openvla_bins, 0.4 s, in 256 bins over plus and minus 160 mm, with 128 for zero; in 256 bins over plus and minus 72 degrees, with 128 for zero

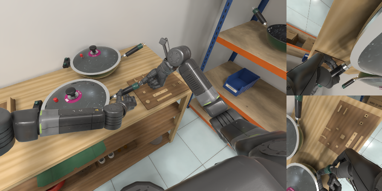R -7 -60 675, -87 43 22, 32 18 93, 0, tips 14 43 124, 17 51 125, 7 44 65, -10 42 58, -21 41 53. L -97 -9 694, -13 -74 65, -46 -54 -71, 24, tips 15 -27 124, 24 -66 125, 7 -66 125, -10 -43 55, -22 -42 51. Base. Head -22 50. Camera 632, 0 -64 -77

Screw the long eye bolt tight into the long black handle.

127 128 127 69 158 143 0 128 130 128 129 125 127 128 128 126 128 128 127 128 129 127 128 128 128 128 128 128 24 128 128 128 128 128 128 128 128 128 128 128 128 128 128 128 128 128 128 128 128
